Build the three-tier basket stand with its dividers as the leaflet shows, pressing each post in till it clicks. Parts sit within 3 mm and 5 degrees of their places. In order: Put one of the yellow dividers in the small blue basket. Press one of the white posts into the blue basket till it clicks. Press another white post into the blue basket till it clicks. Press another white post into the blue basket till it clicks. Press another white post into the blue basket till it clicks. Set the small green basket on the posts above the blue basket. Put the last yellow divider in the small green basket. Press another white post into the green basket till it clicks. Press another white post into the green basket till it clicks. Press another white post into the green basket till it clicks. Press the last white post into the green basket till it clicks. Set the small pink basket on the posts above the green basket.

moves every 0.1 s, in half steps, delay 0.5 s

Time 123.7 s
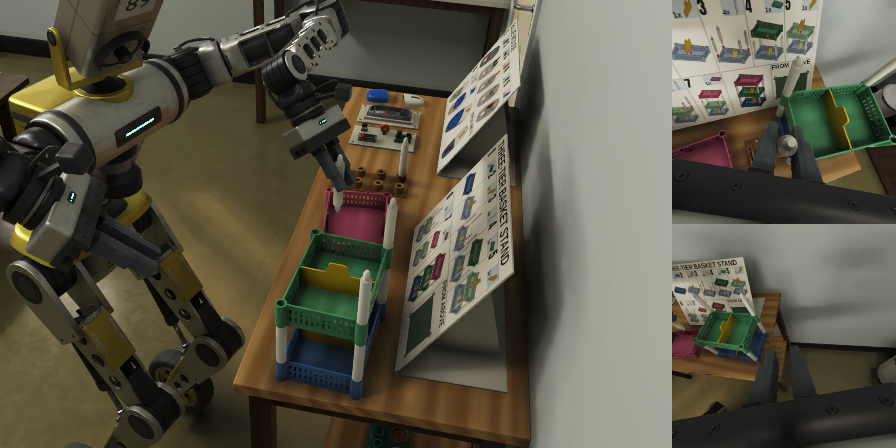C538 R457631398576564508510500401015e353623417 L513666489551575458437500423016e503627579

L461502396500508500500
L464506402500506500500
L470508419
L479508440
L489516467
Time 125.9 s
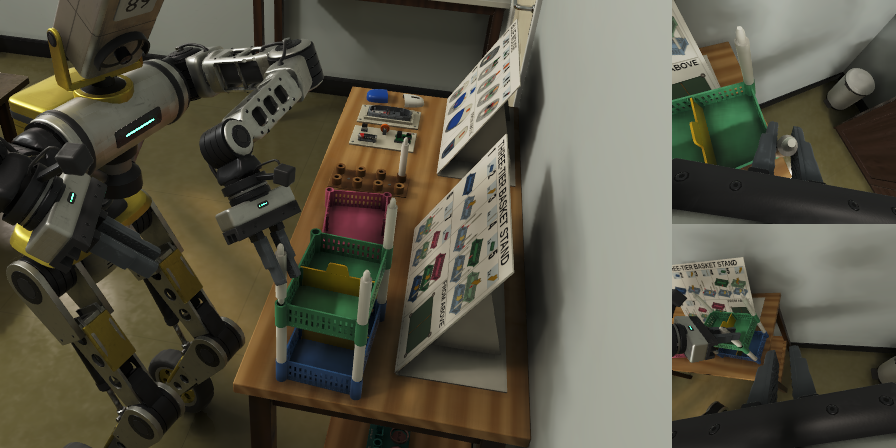C538 R457631398576564508510500401015e353623417 L493672439544575451426500433016e491631534

L500512500
L500512500
L500518500
L500524500
L500528500
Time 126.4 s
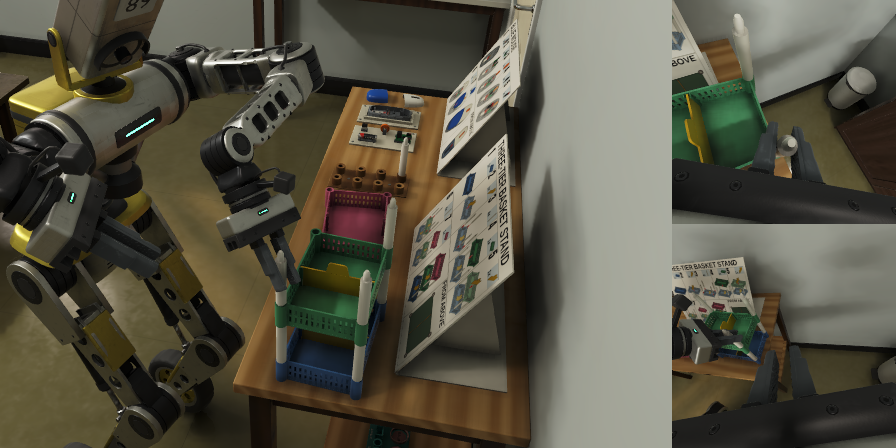C538 R457631398576564508510500401015e353623417 L493675439544575451426500433016e491632534

L502532500
L502502498500500500500
L502502500502500502500
hold
hold
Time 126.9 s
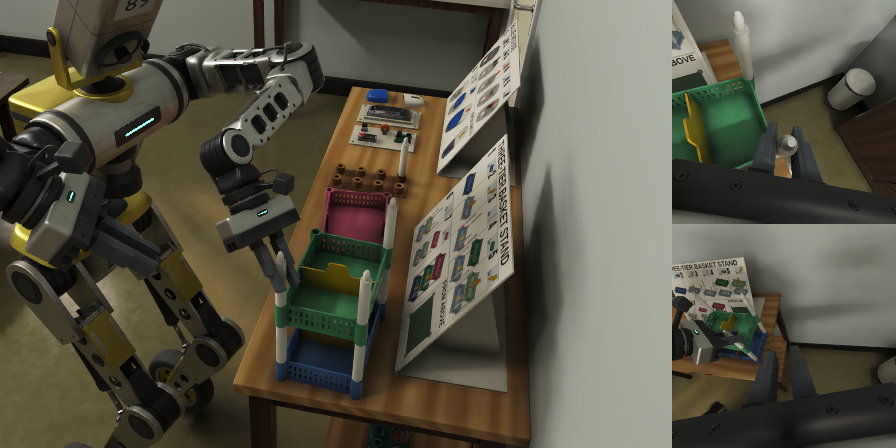C538 R457631399576564508510500401015e353623417 L493675439545574450426500433016e491632534

hold
hold
L500502500500500500510
hold
L500500500
L500498500502500500500
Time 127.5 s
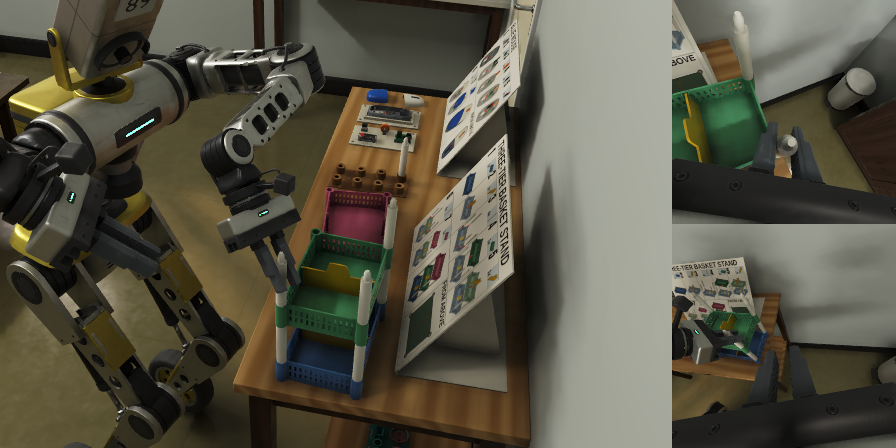C538 R457631398576564508510500401015e353623417 L493676439545575451426500433016e491632534

hold
hold
L498496500
L491486509
L482474519
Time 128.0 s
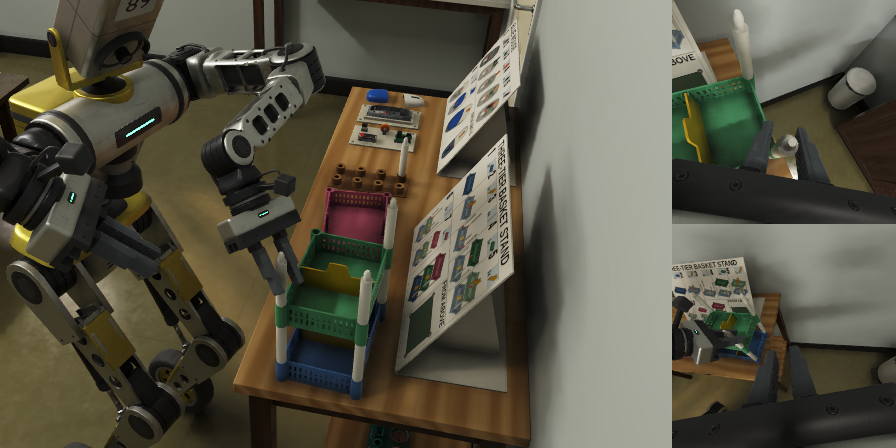C538 R457631398576564508510500401015e353623417 L493676439545575451426500433026e491632534

L478462529
L475456540
L483462563500496500500
L491474582500494500500
L506488598500490502500
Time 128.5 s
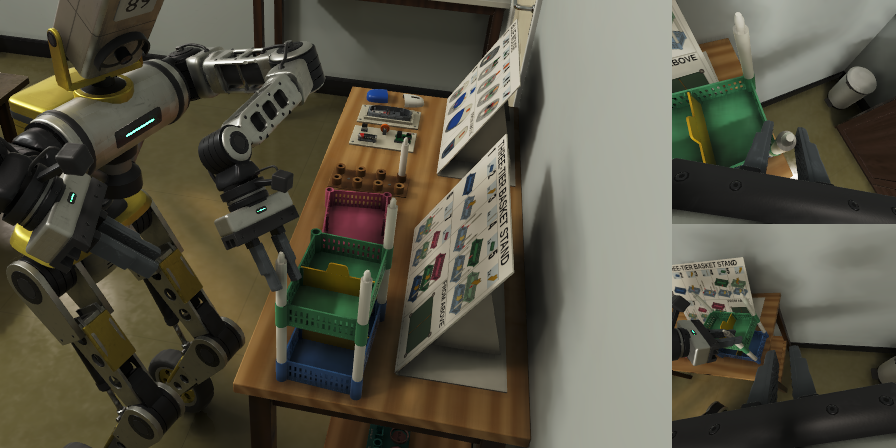C538 R457631398576564508510500401015e353623417 L491673441545575451426500433026e491630535

L519500608500488502503
L530508611500486502500
L534510610502486500500e523498594
L538512608502484500500e517502594
L541512607502482502500e514510597
